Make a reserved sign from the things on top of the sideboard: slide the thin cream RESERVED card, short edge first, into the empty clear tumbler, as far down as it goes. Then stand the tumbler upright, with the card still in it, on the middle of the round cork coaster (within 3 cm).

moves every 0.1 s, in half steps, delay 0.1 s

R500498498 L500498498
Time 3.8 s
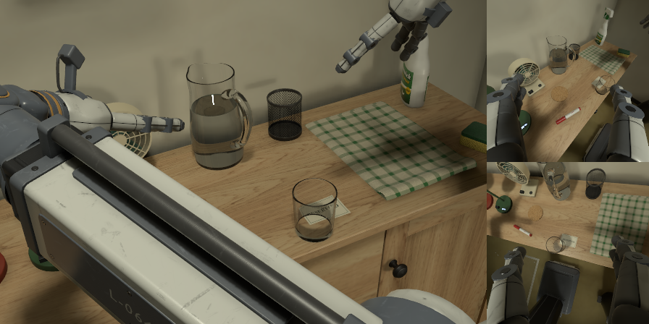C535 R549584442459586529576515563126t500425646i512574647m488574647e579541402 L455584407535549580592500460126t500575645i512426647m488426647e453559343

R502502498 L500502498
R502514498e500518500 L502514498e500518500
R502532500e500534500 L502532500e500534500
R500546500e500548500 L500546500e500546500
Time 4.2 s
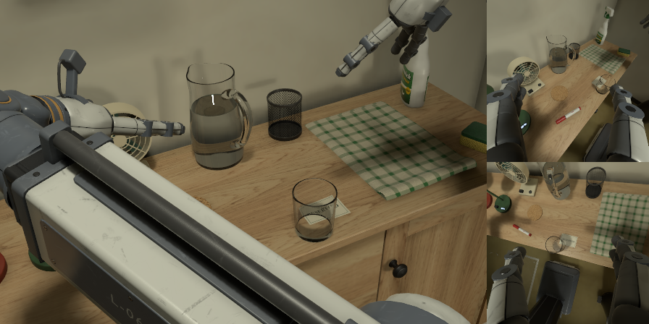C535 R549588442459587529576515563126t500425646i512574647m488574647e579545402 L456588407535549580592500460126t500575645i512426647m488426647e454563343

R500554500e500554500 L500552500e500552500
R500554498e500554498 L500552498e500554498
R502548498e500550498 L502548498e500550500
R502542498e500544500 L500544498e500546500
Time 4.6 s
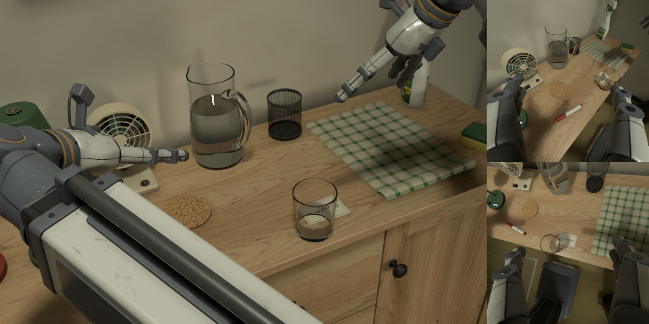C535 R549599442459587529576515563126t500425646i512574647m488574647e579556402 L455599407535549580592500460126t500575645i512426647m488426647e453574343

R500536498e500538500 L500536498e500538500
R500530500e500534500 L500530498e500534500
R500522500e500528502 L502522500e500528500
L502510500
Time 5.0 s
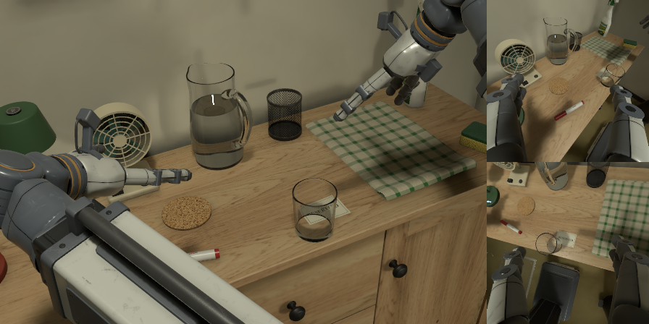C535 R549606442459587529576515563126t500425646i512574647m488574647e579563402 L455606407535549580592500460126t500575645i512426647m488426647e453581343

hold
R502498498
hold
hold
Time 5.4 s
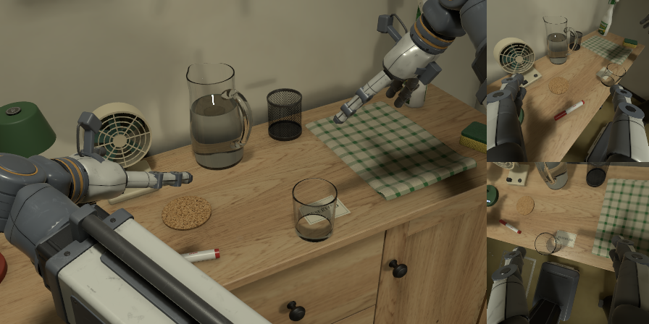C535 R549606442459587529576515563126t500425646i512574647m488574647e579564402 L455606407535549580592500460126t500575645i512426647m488426647e453582343

R500502500502494500500t500506500i500494500m500494500 L498500504t500494500i500506500m500506500
R500504502504488498500t500512500i500488500m500488500 L498504508500502500500t500488500i500512500m500512500
R500510506506480496500t500511500i500489500m500489500 L504510510502506500500t500488500i500512500m500512500
R500514508510472496500t500509499i500490499m500490499 L514512510502508498500t500495501i500501500m500501500
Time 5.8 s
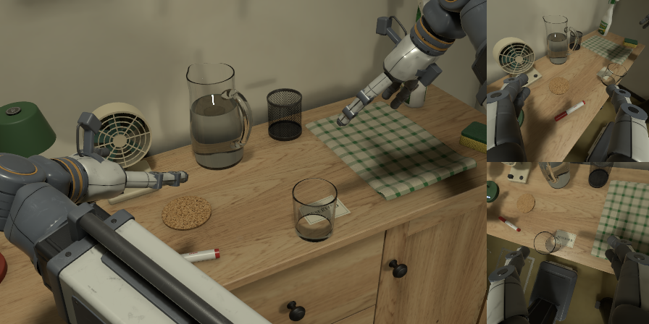C535 R549608443458586527571512570111t500435646i512563647m488563647e579565403 L455607409536549580591500459111t500565646i512437647m488437647e452583345

R500516508510466496500t500507500i500489500m500489500 L524518510502510498500t500488502i500509502m500509502
R500518508510464496500t500506500i500489500m500489500 L532522510502510498500t500501500i500503500m500503500
R500518508512464496500t500506500i500488500m500488500 L538526512502512498500t500501498i500503499m500503499
R500518508512464496500t500507500i500489500m500489500 L540528512502514498500t500503499i500499499m500499499
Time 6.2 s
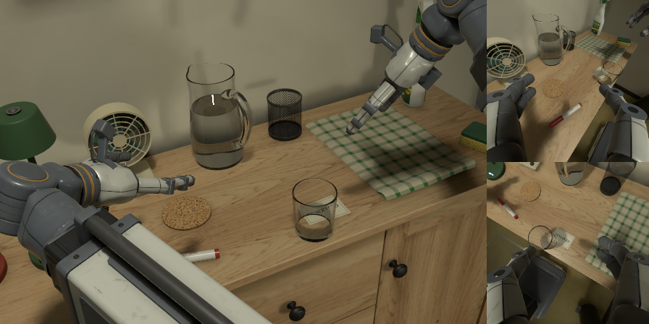C535 R548612445454586523551505586090t500443646i512550647m488550647e581568408 L462612411543547577588499452103t500561646i512441647m488441647e454587348

R500518508512464494500t500507500i500489500m500489500 L542530512502514498500t500485501i500510501m500510501
R498516508512464494500t500508500i500488500m500488500 L542530510502514498500t500499500i500499500m500499500
R500516508512464496500t500508500i500488500m500488500 L542530510502514498500t500502499
R500518510510464496500t500509500i500488500m500488500 L542530510502514498500
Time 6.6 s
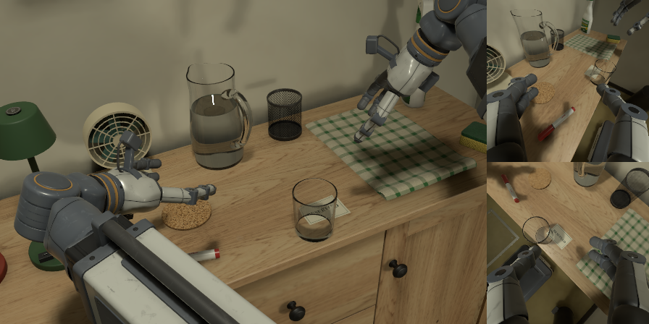C535 R548616446452586518527495596068t500452646i512537647m488537647e581571412 L471619414551545573582499443098t500558646i512442647m488442647e457593352

R500518510510464496500t500509500i500488500m500488500 L544528510504514498500
R498518508512464494500t500509500i500488500m500488500 L546528508504516498500
R500516508512464494500t500512500i500494500m500494500 L546528508502516498500
R498516508512464494500t500512500i500494500m500494500 L544530508502514498500
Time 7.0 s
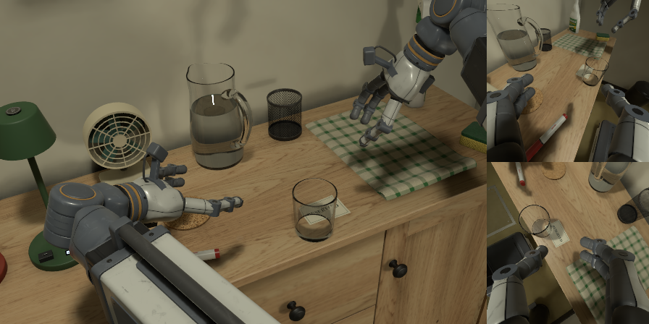C535 R548620448451586512500487599044t500463646i512524647m488524647e581573417 L480625416560543568575499434104t500561646i512440647m488440647e461599356

R500518508510466496500t500512500i500496500m500496500 L544530508502514498500
R498518508510466496500t500503499i500498499m500498499 L546528508502514500500
R498518508512464496500t500509498i500492498m500492498 L548528506502514500500
R498518508512464494500t500504500i500499500m500499500 L546530506502514498500
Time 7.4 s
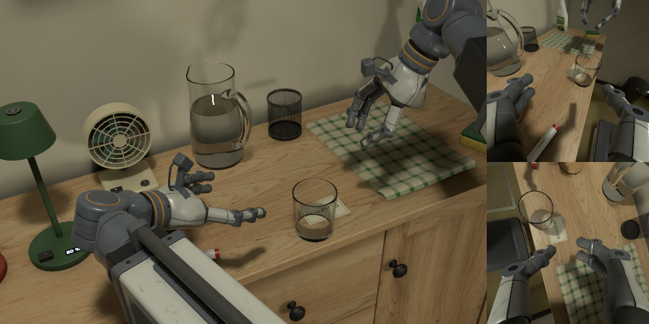C535 R547624450452587506475480595029t500473645i512520646m488520646e581576423 L490632417567541562569499427104t500561646i512440647m488440647e465605360

R500516508512464494500t500504500 L546530506502514498500
R500516508512464496500t500502500i500499500m500499500 L546528506504514498500
R498516508510464496500t500502500i500501500m500501500 L544526504504514498500
R498518508510464494500i500501500m500501500 L540524502502512498500
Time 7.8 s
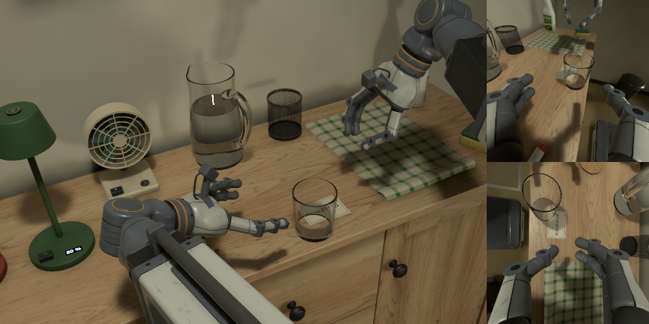C535 R547628452454589500450474583023t500478645i512518646m488518646e579578427 L500638419573539556561500421104t500561646i512440647m488440647e469611364

R498516508512466494500 L534520502500510498500
R498514508510468496500 L528516500502508498500
R498510506508476498500 L520510500502506500500
R500506504506484498500 L512504500500504500500
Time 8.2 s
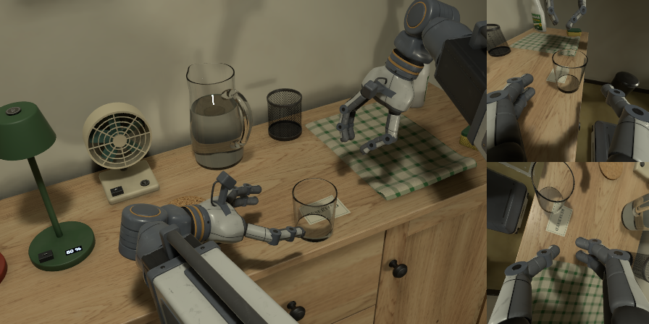C535 R547632454457590497432470567024t500479645i512520646m488520646e577580432 L506642419577537552556500417104t500561646i512440647m488440647e472615366

R500502500504492498500
L502500498
hold
L500498498
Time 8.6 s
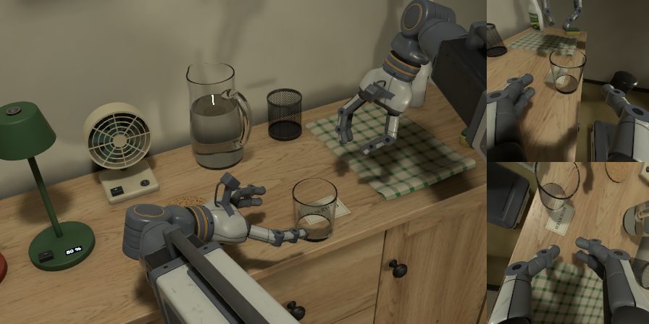C535 R547633454458591497430470564024t500479645i512520646m488520646e577581432 L506643419577537551555500417104t500561646i512440647m488440647e472615367

hold
hold
R502496498 L500496498
R502494496
L500496498
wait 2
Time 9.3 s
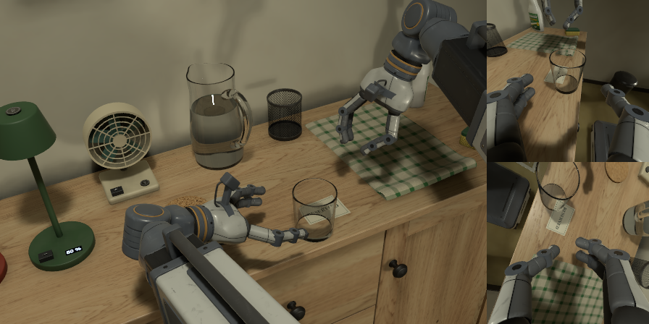C535 R547632454458591497430470565024t500479645i512520646m488520646e577580432 L506642419577538551555500417104t500561646i512440647m488440647e472615367

R498500498502492498500 L514504508t500495500i500503500m500503500
R494502496504484498500 L528514518t500494500i500504500m500504500
R492506494506476496500 L544522528
R490506492506470494500 L554528536i500504500m500504500
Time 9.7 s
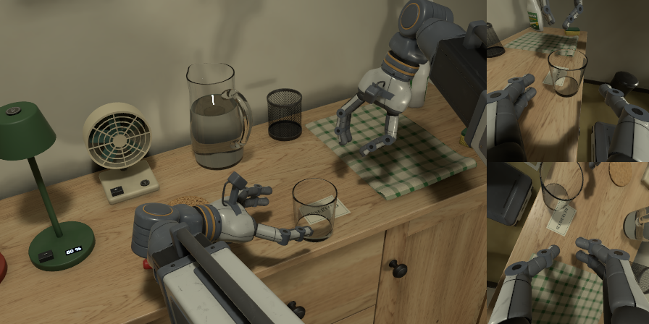C535 R546633453460591495423470556024t500479645i512520646m488520646e575581432 L511645422578537551555500416096t500556646i512443647m488443647e476617370

R488506490508468492500 L556526536i500504500m500504500
R488506492508468494500 L548522532t500495500i500507500m500507500
R492506492506474496500 L534514522t500491500i500511500m500511500
R494504494504480496500 L522508514t500491500i500511500m500511500
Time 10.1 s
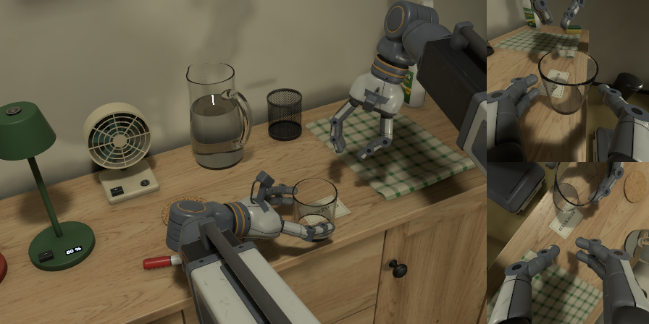C535 R544635452465593491412471537024t500479645i512520646m488520646e570581433 L521650429578537551555500416084t500551646i512450647m488450647e483622376

R496502496504488498500 L512502504t500493500i500511500m500511500
L504500500t500494500i500512500m500512500
Lt500502500i500500499m500500499
R500496498 Lt500498500i500503499m500502499
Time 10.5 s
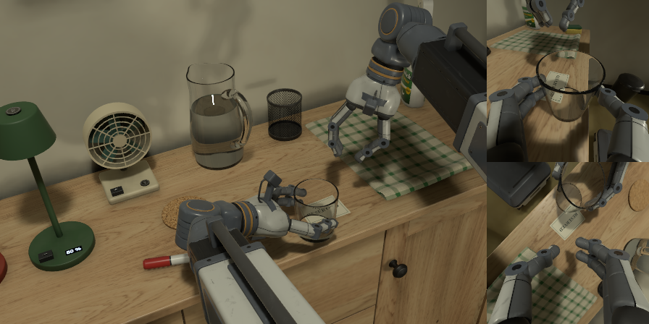C535 R543636452467594491409471531024t500479645i512520646m488520646e569581433 L523651430577537551555500417072t500547646i512458647m488459647e484622376

Lt500490500i500507499m500507499
Lt500484499i500512499m500512499
L500496498
R500500498500494498500 L498490498t500481497i500516498m500516498
R496504496502488496500 L496480498
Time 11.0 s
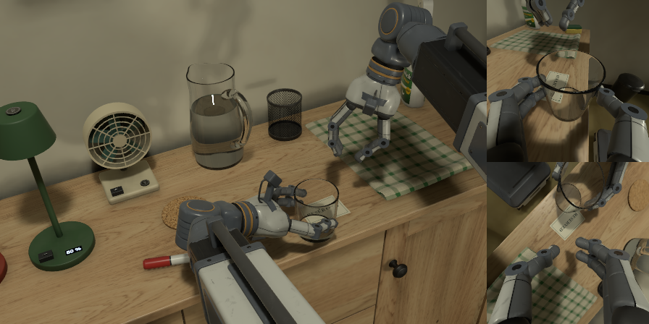C535 R543635452467594491409471531024t500479645i512520646m488520646e569581433 L523651430577538551555500416069t500546646i512459646m488459646e484622376

R492508494506480496500 L490466498500496500500
R488512490508472494500 L478458502502492500500
R486514490508466494500 L454464506502484500500
R486514490508464494500 L432474514500476500500
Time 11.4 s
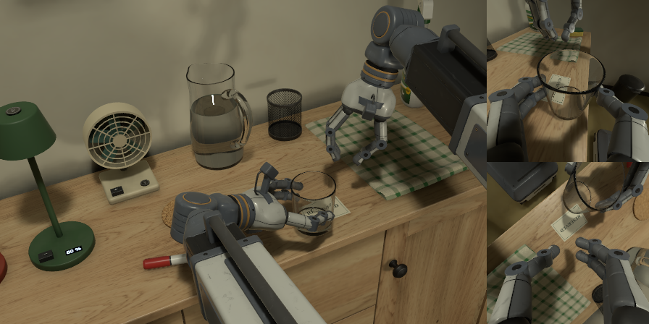C535 R542638450472595489405474515024t500479645i512520646m488520646e564583433 L519645431575537554558500419068t500545645i512459646m488460646e482617374

R486514490510464492500 L418482518500468500500
R486514490510464492500 L412488520500464500500
R486514490508464492500 L410490518500464500500t500482498i500517498m500512499
R488514490508464494500 L416490518500468500500
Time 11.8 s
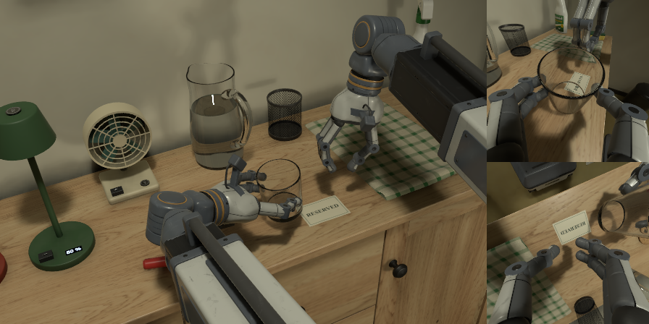C535 R539642449480597489403479487024t500479645i512520646m488520646e558585432 L502642435561538570575500434067t500545645i512459646m488462646e475615370

R488514490510466494500 L436492514502474500500
R486514490510466494500 L458494508502482500500
R486514490508464492500 L480494502
R486514490508464492500
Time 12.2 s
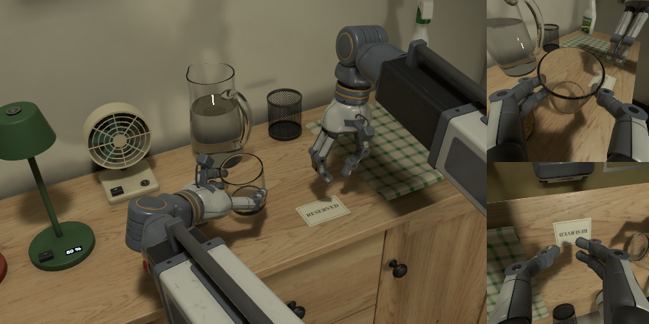C535 R536645447488599491409485462024t500479645i512520646m488520646e552587429 L489641438549537579585500447067t500545645i512459646m488462646e472614369

R488514490510466494500
R486514488510466494500
R488514490510464492500
R486514490508464492500
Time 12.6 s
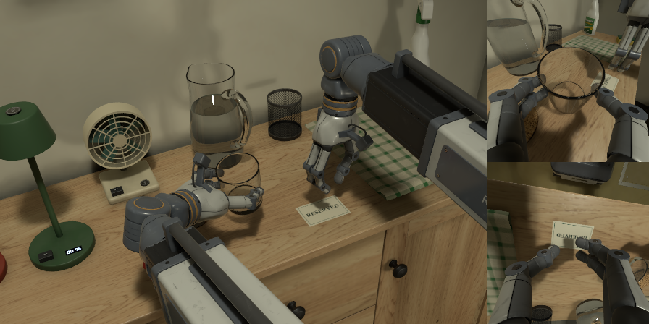C535 R533649445495600495421493439024t500479645i512520646m488520646e547590425 L489641438549537579585500447067t500545645i512459646m488462646e472614369

R486516490508468494500
R486520490506474496500
R486526490504484498500
R486530492502492498500
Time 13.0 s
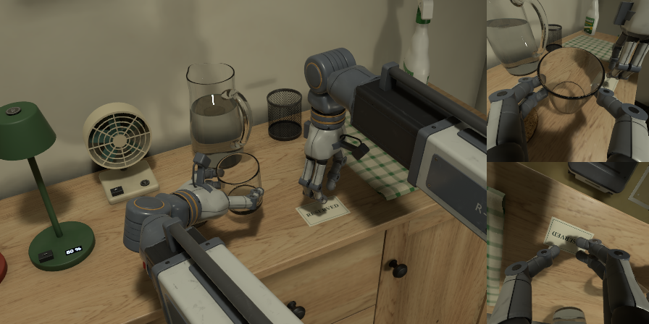C535 R530653444500600499436499423024t500479645i512520646m488520646e542593422 L489641438549537579585500447067t500545645i512459646m488462646e472614369

R488526492
R492516494
R498508496
hold
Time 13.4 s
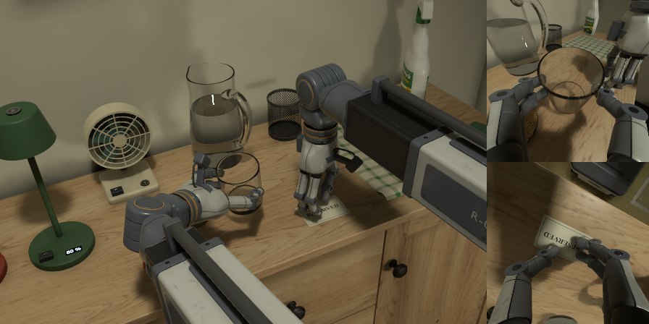C535 R528658443500600500437500422024t500479645i512520646m488520646e540597421 L489641438549537579585500447067t500545645i512459646m488462646e472614369

hold
hold
R500500498
R500504498
R500508498
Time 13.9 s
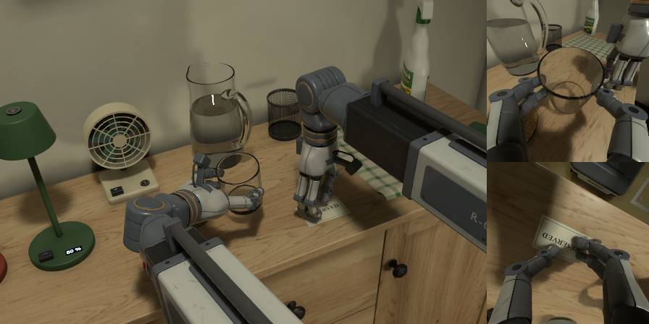C535 R528659443500600500437500422024t500479645i512520646m488520646e540598421 L489641438549537579585500447067t500545645i512459646m488462646e472614369

R500508500
R500508500
R502510498
R502510498
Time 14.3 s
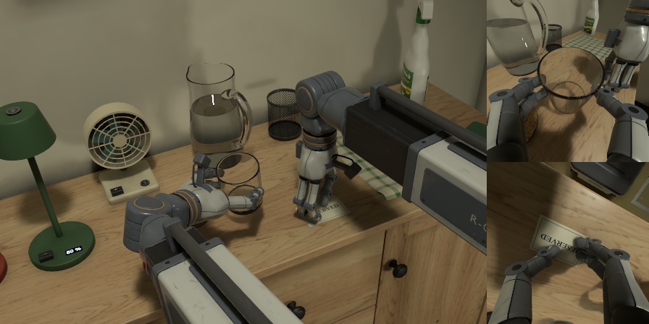C535 R528661443500600500437500422023t500479645i512519646m488519646e540599421 L489641438549537579585500447067t500545645i512459646m488462646e472614369

R502498498
hold
hold
hold
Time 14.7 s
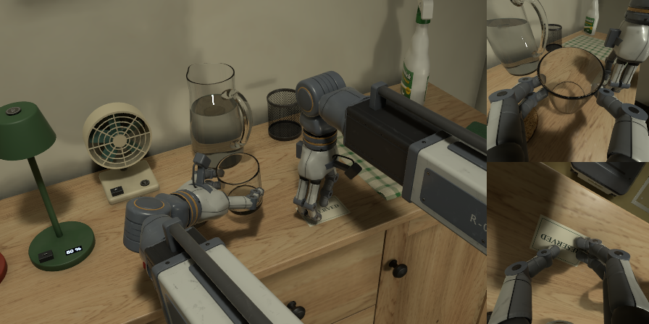C535 R528661443500600500437500422024t500479645i512520646m488520646e540599421 L489641438549537579585500447067t500545645i512459646m488462646e472614369

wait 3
R502500498500502500500
R504500490500516500500t500499501
R508500480500532500500i500501501m500501501
R512500474500538500500
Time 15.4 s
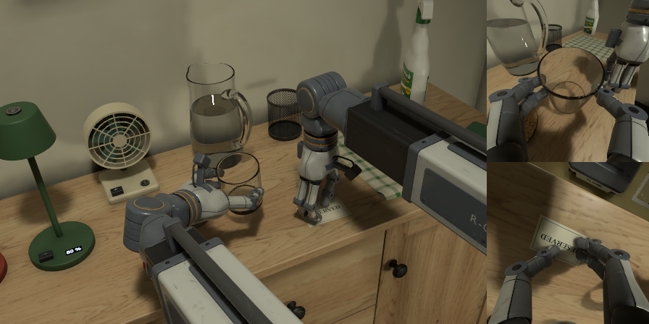C535 R529661441500600500429500430024t500479645i512520646m488520646e541599419 L489641438549537579585500447067t500545645i512459646m488462646e472614369

R512500474500540500500
R512502476500540500500
R512502476500542500500m500501500
R512502474500542500500
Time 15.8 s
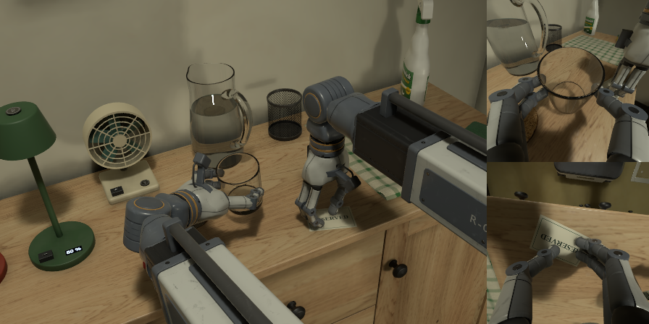C535 R531661436500600500412500452023t500479646i512520647m488520647e543599415 L489641438549537579585500447067t500545645i512459646m488462646e472614369

R512502474500540500500
R514502474500540500500
R514502474500540500500t500499500
R514502474498542502500
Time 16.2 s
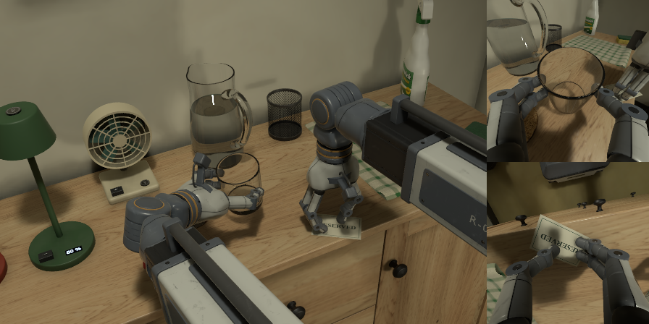C535 R533661432500600501402500479024t500479646i512519647m488520647e546599410 L489641438549537579585500447067t500545645i512459646m488462646e472614369

R512502476498538502500
R508502484500524500500i500502500
hold
R502502498
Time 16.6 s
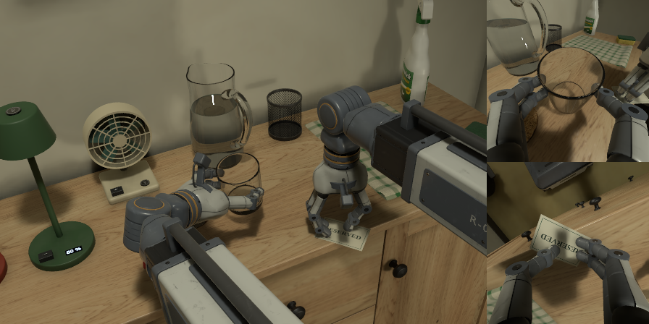C535 R535661429500600501400500497024t500479645i512520646m488520647e548599407 L489641438549537579585500447067t500545645i512459646m488462646e472614369

hold
R502500498m500499500
R498492504500502506500t500498501
R496484510498502514500 L500496498498500502500
R500474512498500524500t500499500i500499500 L502494498494500502500
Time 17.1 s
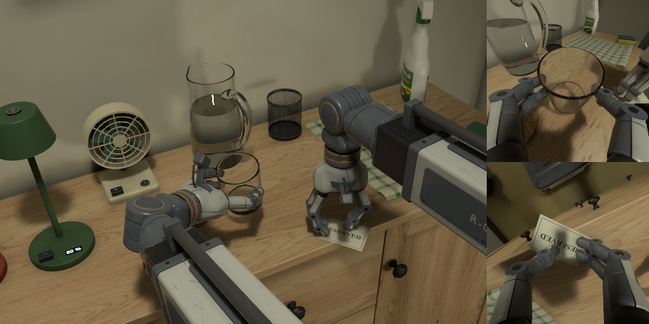C535 R534660430495600500400495498025t500478646i512521647m488520647e549598408 L489641438549538579585500447067t500545645i512459646m488462646e472614369

R506468510500500532500t500501500 L502494500492500504500
R512474508500500536500 L502494500492500506500
R516484508498500536500 L502494500490500506500
R518488510498500536500 L502494498488500506500
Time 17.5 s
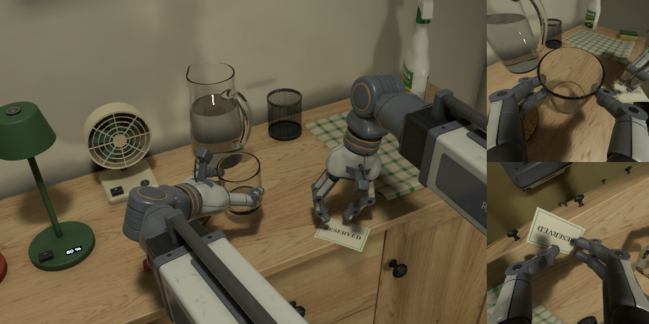C535 R536655432472596499404472498024t500479646i512520646m488520647e562596409 L489640438547545576585500447067t500545645i512459646m488462646e473610370

R520490510500500536500 L500496498488500506500
R522490508500500536500 L500494498490500506500
R524492508500500536500 L502494500492500504500
R526492506498498536500 L502496500494500504500
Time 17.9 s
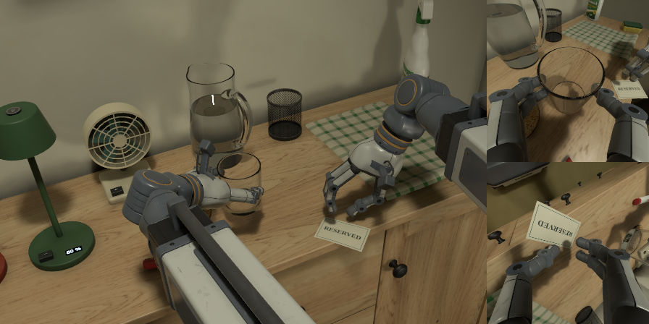C535 R539653434448585499415448498024t500479646i512520646m488520647e577600410 L489640438545552572585499447067t500545645i512459646m488462646e474607372

R528496502498498536500 L500496498
R532500498498500536500
R536506494500500536500 L500496498
R540510490500500536500
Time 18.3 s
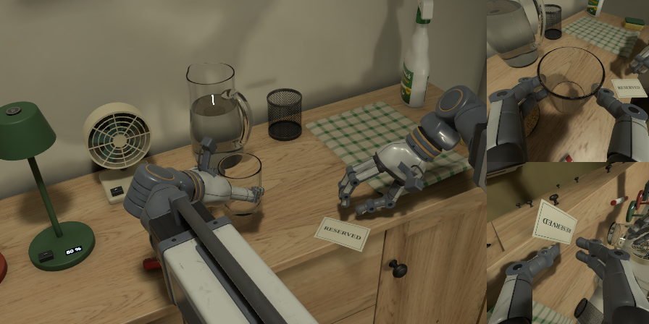C535 R545653434427569498432427498024t500479646i512520646m488520647e591608410 L489640438545554572585499447067t500545645i512459646m488462646e474606373

R540514488498500536500
R540514488498500536500
R538514486498500536500
R530518474500500536500
